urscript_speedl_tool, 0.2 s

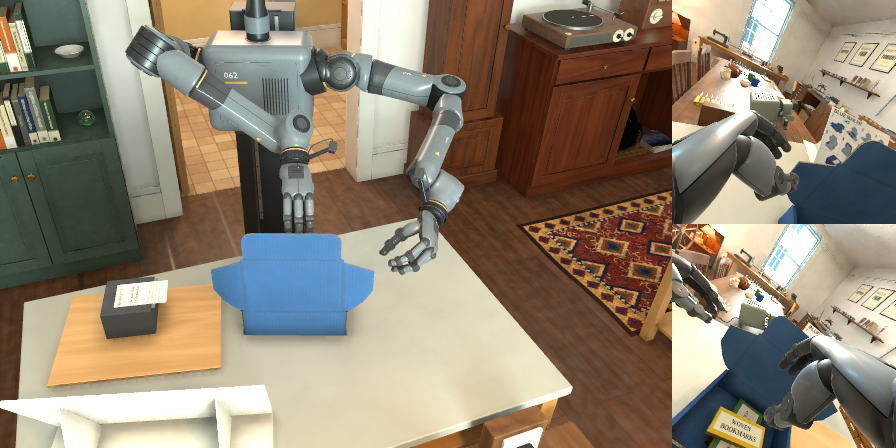R -63 789 1103, 1 96 -27, 6 -27 -96, 59, tips 17 9 124, 27 84 125, 6 84 125, -16 84 121. L 126 818 1030, -84 43 -33, -36 1 93, 31, tips 17 -23 123, 26 -71 125, 6 -71 124, -13 -40 66. Base. Camera 1829, 1 58 81, 100 -1 0

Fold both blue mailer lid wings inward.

speedl(in_tool([-0.075, 0.139, -0.159, -0.25, -0.02, 0.13]), a=5) # right
rq_move(98) # right
set_thumb([0.000, 0.000, 0.000]) # right
set_index([0.000, 0.000, 0.000]) # right
set_middle([0.000, 0.000, 0.000]) # right
set_ring([0.000, 0.000, 0.000]) # right
speedl(in_tool([0.000, 0.000, 0.000, 0.00, 0.00, 0.00]), a=5) # left
rq_move(171) # left
set_thumb([0.000, 0.000, 0.000]) # left
set_index([0.000, 0.000, 0.000]) # left
set_middle([0.000, 0.000, 0.000]) # left
set_ring([0.000, 0.000, 0.000]) # left
set_base([0.000, 0.000, 0.00])
